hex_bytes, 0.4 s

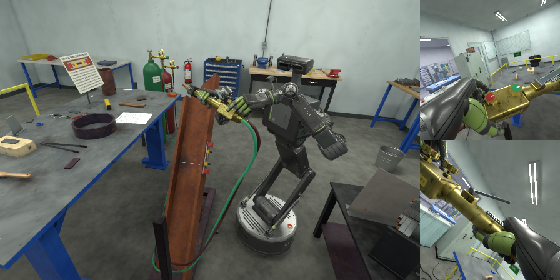R -38 402 1026, -62 55 -56, -33 -83 -45, 0, tips 69 59 103, 20 33 82, 6 28 76, -8 25 73, -19 25 74. L 127 356 854, -58 79 20, 77 46 45, 56, tips 15 1 125, 15 -95 125, 6 -43 74, -10 -40 66, -22 -39 60. Base. Camera 1703, 2 50 86, 100 -3 0

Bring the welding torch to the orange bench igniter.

800800800800800800FFF8008008008008008008008008008008008008008008007FE8018068008008006BF800800800800800800800800800800800800800800800800800800
